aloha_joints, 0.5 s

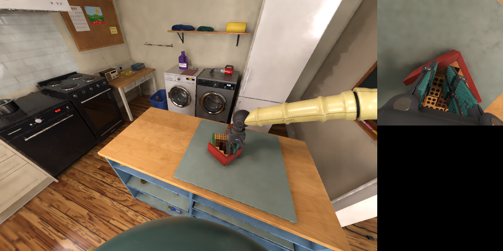R joints 118 32 49 115 103 58 -116, 658 -97 108, 1 0 -100, -11 99 0, 24. Torso joints 701. Base. Camera 132 22 699, 74 20 -65, 26 -97 0
[2.067, 0.557, 0.847, 2.005, 1.799, 1.010, -2.025, 0.22, 0.701, 0.000, 0.000, 0.000]

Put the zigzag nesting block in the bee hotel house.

[2.065, 0.556, 0.845, 2.004, 1.797, 1.008, -2.025, 0.31, 0.701, 0.000, 0.000, 0.000]
